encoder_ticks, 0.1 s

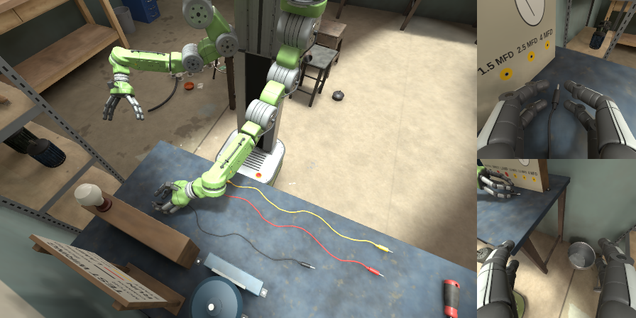R joints 55 -36 92 47 87 -111 53, 469 -415 900, 71 34 -62, 42 -91 0, 126, tips 18 -74 147, 18 74 147, -18 74 147, -18 -74 147. L joints -7 20 38 29 76 -68 35, 704 -62 830, 41 -77 -49, -88 -48 0, 22, tips 18 19 147, 18 -19 146, -18 -23 148, -18 20 147. Torso joints 635. Base. Camera 844 367 1594, -48 -27 -84, -44 89 -3
2677,1641,3093,2588,3037,786,2647,126,18,-74,147,18,74,147,-18,74,147,-18,-74,147,1966,2277,2477,2384,2910,1273,2450,22,18,19,147,18,-19,146,-18,-23,148,-18,20,147,635,0,0,2048

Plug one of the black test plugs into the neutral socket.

2675,1643,3092,2587,3035,788,2647,126,18,-74,147,18,74,147,-18,74,147,-18,-74,147,1965,2278,2466,2383,2911,1288,2439,21,18,19,147,18,-19,146,-18,-20,147,-18,20,147,635,0,0,2048
